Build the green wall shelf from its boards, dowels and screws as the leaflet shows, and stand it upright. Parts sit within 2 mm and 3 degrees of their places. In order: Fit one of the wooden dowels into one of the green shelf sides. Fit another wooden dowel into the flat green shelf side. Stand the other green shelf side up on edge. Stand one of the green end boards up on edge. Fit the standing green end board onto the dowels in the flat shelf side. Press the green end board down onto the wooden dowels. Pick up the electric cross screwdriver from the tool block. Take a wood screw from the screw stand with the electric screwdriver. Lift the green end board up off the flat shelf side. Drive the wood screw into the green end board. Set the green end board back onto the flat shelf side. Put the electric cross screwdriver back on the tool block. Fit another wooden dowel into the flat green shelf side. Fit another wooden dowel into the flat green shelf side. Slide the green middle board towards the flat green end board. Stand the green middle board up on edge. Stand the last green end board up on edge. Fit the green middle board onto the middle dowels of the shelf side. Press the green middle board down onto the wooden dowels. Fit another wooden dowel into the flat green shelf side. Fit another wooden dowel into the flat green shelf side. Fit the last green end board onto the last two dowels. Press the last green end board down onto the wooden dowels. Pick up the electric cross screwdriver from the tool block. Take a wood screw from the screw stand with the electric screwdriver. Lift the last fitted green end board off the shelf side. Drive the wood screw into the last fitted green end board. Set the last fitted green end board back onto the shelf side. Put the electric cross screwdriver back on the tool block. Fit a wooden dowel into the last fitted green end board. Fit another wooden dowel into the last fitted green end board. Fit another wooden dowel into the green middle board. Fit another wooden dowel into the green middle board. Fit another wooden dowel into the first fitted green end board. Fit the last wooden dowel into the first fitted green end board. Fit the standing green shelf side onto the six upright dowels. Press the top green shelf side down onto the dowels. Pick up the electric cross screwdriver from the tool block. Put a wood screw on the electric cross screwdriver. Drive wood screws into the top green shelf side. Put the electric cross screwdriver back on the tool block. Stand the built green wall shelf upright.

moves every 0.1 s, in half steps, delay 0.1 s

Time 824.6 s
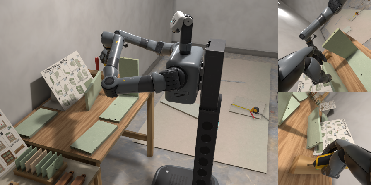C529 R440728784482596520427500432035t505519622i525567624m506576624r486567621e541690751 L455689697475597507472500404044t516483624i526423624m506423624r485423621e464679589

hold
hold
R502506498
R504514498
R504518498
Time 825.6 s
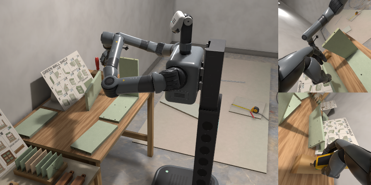C529 R441733784481596519427499432035t505519622i525567624m506576624r486567621e542692750 L455689697475597507472500404044t516483624i526423624m506423624r485423621e464679589

L502500500
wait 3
R504498500t510545483i498476491m500488497r501497499
Rt503517497i499492498m500496499r500499500
Rt500499500i500501500m500501500r500501500
Rt500499500i500501500m500501500r500501500
Rt500499500i500501500m500502500r500502500
R498496498t500499500i500501500m500502500r500503500 L500498498
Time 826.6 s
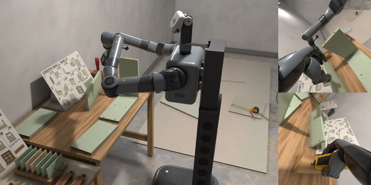C529 R441733784482596519427500432041t505516622i526570624m506578624r485569621e542692750 L455689697475597507472500404044t516483624i526423624m506423624r485423621e464679590

Rt502495500i501506500m500505500r499508500
Rt508489500i501514500m500511500r499513500
Rt509487501i502517500m500515501r498517500
Rt508490501i501514500m500513500r499514500
Rt505495501m500506500
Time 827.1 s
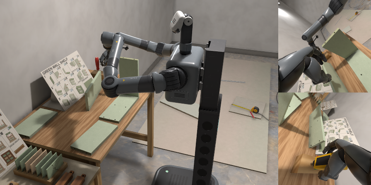C529 R441733784482596519426500432069t514504623i527587624m506593624r484587621e542692750 L455689697475597508472500404044t516483624i526423624m506423624r485423621e464679589

Rt503499501m500500501
Rm500497500
Rm500496500
hold
Rm500498500
R502496498
R504482494
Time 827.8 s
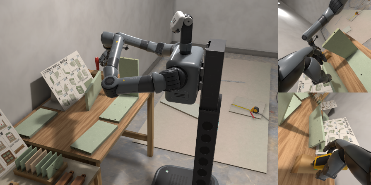C529 R441733784482596519427500432070t516503624i527589624m506590624r484590621e542692750 L455689697475597507472500404044t516483624i526423624m506423624r485423621e464679589

R508462493
R511442489
R515428485
R515424483
R515428485 L502500500
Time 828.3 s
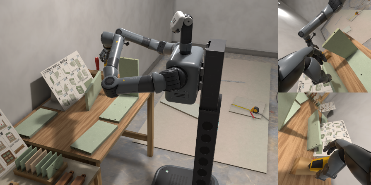C529 R444719781482596520426500432070t516503624i527589624m506590624r484590621e546689753 L455689697475597507472500404044t516483624i526423624m506423624r485423621e464679589

R511440487 L500500500
R509456491e509478509
R504478494e506486504
hold
hold
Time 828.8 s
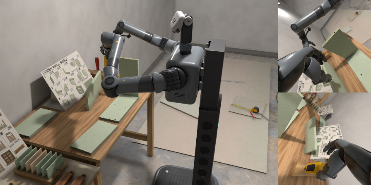C529 R446708778482596520426500432070t516503624i527589624m506590624r484590621e548685755 L455689697475597508472500404044t516483624i526423624m506423624r485423621e464679589

hold
hold
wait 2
R498500500
hold
hold
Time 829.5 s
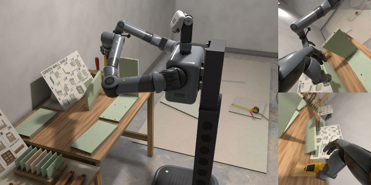C529 R445708779482596519427500432070t516503624i527589624m506590624r484590621e547685755 L455689697475597507472500404044t516483624i526423624m506423624r485423621e464679589

hold
B499500500
B492500500
B480500499
B467500498
B455500495
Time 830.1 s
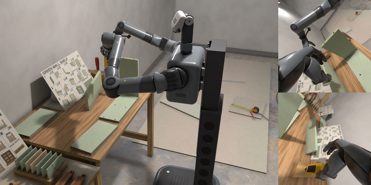C529 R448709776483597519427500432070t516503624i527589624m506590624r484590621e554685752 L459690695476597507473500404044t516483624i526423624m506423624r485423621e472679586

B446501495
L508496499 B440501496
B439501498
B442501499
B448501499
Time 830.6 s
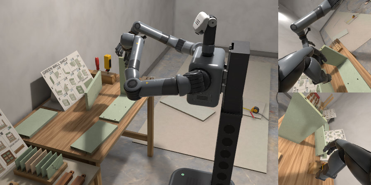C529 R480708768482596519426500432070t516503624i527589624m506590624r484590621e585685743 L490689686475597508472500404044t516483624i526423624m506423624r485423621e501679578

R498502500 B457501500
B469501502
B483500502
hold
hold
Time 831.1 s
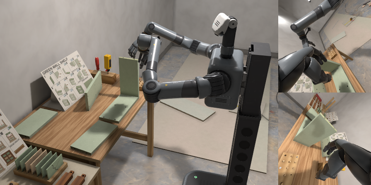C529 R498707763482596520426500432070t516503624i527589624m506590624r484590621e599685739 L507688681475596508471500404044t516483624i526423624m506423624r485423621e514679574

hold
hold
hold
hold
hold
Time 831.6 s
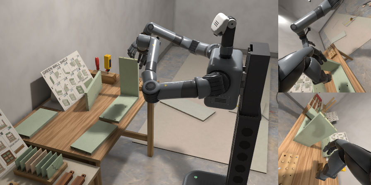C529 R496708763482596519426500432070t516503624i527589624m506590624r484590621e598685739 L506689681475597508472500404044t516483624i526423624m506423624r485423621e514679574

hold
Ri500501501m500499500
Rt500497500i500505501m500488498r501494499
Rt500491500i501510501m500469484r502476492
Rt500486499i501513499m500457462r503456471
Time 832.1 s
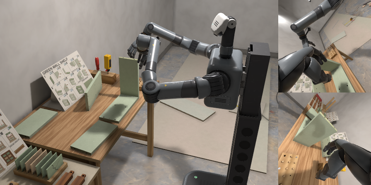C529 R496708763482596519426500432070t516501624i528593625m506583623r484586620e598685739 L506689681475597508472500404044t516483624i526423624m506423624r485423621e514679573

Rt501487498i501510498m500468456r503460454
Rm500485468r501476456
hold
Rm500499495
Rr500499497
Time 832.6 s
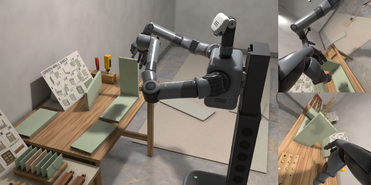C529 R496708763482596519426500432070t517487622i529603625m506544577r487541569e598685739 L506689681475597508472500404044t516483624i526423624m506423624r485423621e514679574

R502504500500504500500t500505502i500496501
R506510502498512500500t500511502i499490501r500500499
R510516505496520502500t500511502i499490500
R514522507496526502500t499511501i499492499
R516528507496532502500t500509496i500493494
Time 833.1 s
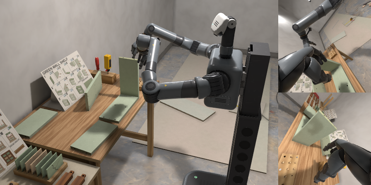C529 R498711763484597519419498441054t517497624i528592626m506544575r487540567e603687740 L506689681475597508472500404044t516483624i526423624m506423624r485423621e514679574

R516530507494536502500t500509492i500490487
R517532509494536502500t500510487i499489484
R517532509494536502500t500511487i499490489
R517532509494536502500t500511491i499490495
R517532509494536502500t500511495i499490499
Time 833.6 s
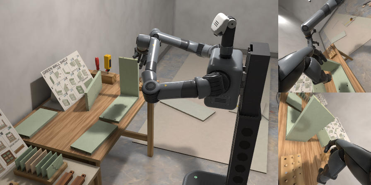C529 R502719766489598519405495471029t517514611i527576609m506544575r487540567e613692740 L506689681476597508472500404044t516483624i526423624m506423624r485423621e514679574

R517532509494536502500t500509498i499489499
R517532509496536502500t500511499i500495500
R517532509496536500500t500508500i500495500
R518532507494536500500t500497500i500499500m500500499r500500499
R516532507494538502500t500495500i500498500m500499500r500500499
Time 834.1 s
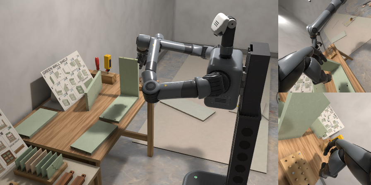C529 R508728768494599516400494505009t517528608i526564609m506544575r487540567e620696739 L506689681475597508472500404044t516483624i526423624m506423624r485423621e514679574

R517532509494538502500t500499500m500499500r500499500
R517532511494536502500m500500501r500500501
R517532509496536502500t500504500
R517534509496536502500t500501499i500498499m500501500
R517532509494536502500t501504498i500495498m500500497r500500498
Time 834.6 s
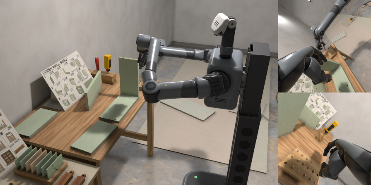C529 R512737770498599512408493539010t517527608i525563609m506544575r487540567e623703736 L506689681475597508472500404044t516483624i526423624m506423624r485423621e514679574

R519532509494538500500t500500499i500499500m500500499r500500499
R519530511494538500500t500503499i500498499m500500499r500500499
R517532509494536502500t499501501i500503501m500500501r500500501
R517532509496536502500m500500501
R517532509496536502500t500500501
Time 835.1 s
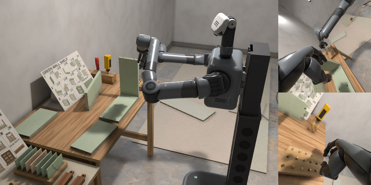C529 R518745773500600506427495568006t517530607i525561608m506544574r487540566e623709733 L506689681475597508472500404044t516483624i526423624m506423624r485423621e514679574

R517532509494536500500
R517530509494536500500
R515528509496534502500
R516526507496528502500
R512520505496520500500
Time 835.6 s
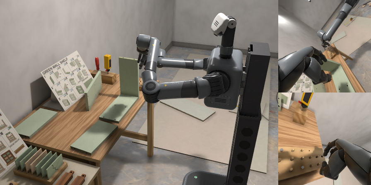C529 R522754775500600501453499588007t517530607i525563609m506544575r487540567e621714729 L506689681475597508472500404044t516483624i526423624m506423624r485423621e514679574

R508510502498514500500
R502504502
hold
hold
hold
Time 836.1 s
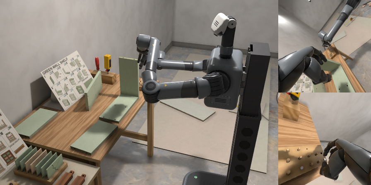C529 R523756776500600500461500592007t517530607i525563609m506544575r487540567e621715729 L506689681475597508472500404044t516483624i526423624m506423624r485423621e514679574

R498512498500498500500
R494526496500496500500e500500500
R496530496
R498524500500498500500
R500522500
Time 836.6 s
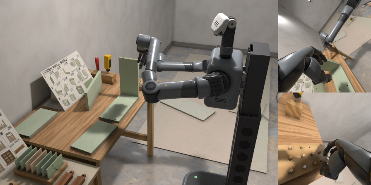C529 R523761775500600500459500591007t517530607i525563609m506544575r487540567e621716728 L506689681475597508472500404044t516483624i526423624m506423624r485423621e514679574

R500518500
R500512500
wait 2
Rt500503500i500498500
Rt500505500i500496500
Ri500496500
